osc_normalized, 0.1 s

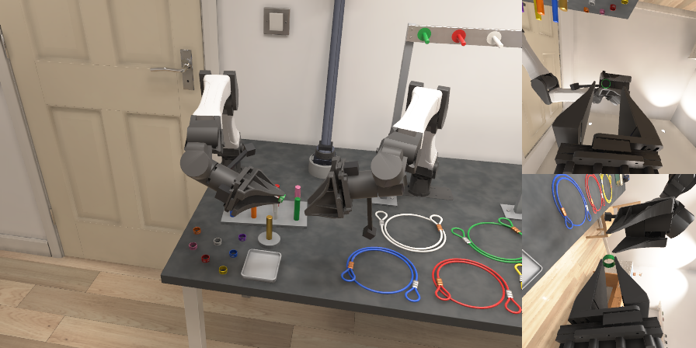R 503 -76 222, 16 93 -34, 3 34 94, 19. L 510 -1 208, -2 -97 -24, 100 -4 6, 44. Camera 1351 49 797, -84 -16 -52, -19 98 0

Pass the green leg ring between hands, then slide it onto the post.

[0.002, 0.001, 0.003, 0.003, -0.003, 0.000, 0.60, 0.000, 0.000, 0.000, 0.000, 0.000, 0.000, -0.17]
